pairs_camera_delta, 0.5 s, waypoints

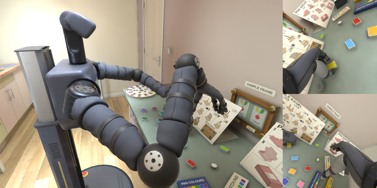R 247 68 608, 2 91 41, 97 -11 21, 96, tips 15 -12 123, 21 106 124, 4 106 125, -13 107 122, -28 104 102. L 256 224 924, 2 91 41, -80 -23 55, 11, tips 15 -27 125, 15 -62 125, 6 -44 72, -10 -40 64, -22 -39 58. Base. Camera 604, -2 -91 -41

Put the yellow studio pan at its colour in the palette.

R: position x=+0 y=+0 z=+0 | L: position x=-12 y=-50 z=+19 rotation rx=-0.1 ry=-8.3 rz=-3.7 grip=-11 thumb thumb_x=+1 thumb_y=-16 thumb_z=-5 index index_x=+2 index_y=+14 index_z=-4 middle middle_x=+0 middle_y=+0 middle_z=-6 ring ring_x=+0 ring_y=+0 ring_z=-6 little little_x=+1 little_y=-1 little_z=-3 | base forward=+0 left=+0 turn_left=+0.0
